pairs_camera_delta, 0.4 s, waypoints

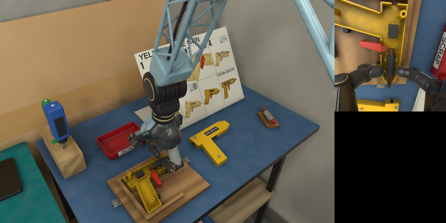R -18 148 829, -4 76 65, -61 -54 58, 23, tips 0 -25 158, 30 124 157, 0 21 160, -30 118 163. Camera 1407, -1 -80 -60

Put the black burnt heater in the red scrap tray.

position x=+0 y=+8 z=+6 rotation rx=-0.4 ry=+0.2 rz=-0.2 grip=+1 thumb thumb_x=+0 thumb_y=-1 thumb_z=+0 index index_x=+0 index_y=+1 index_z=+0 middle middle_x=+0 middle_y=+1 middle_z=+0 ring ring_x=+0 ring_y=+3 ring_z=-3
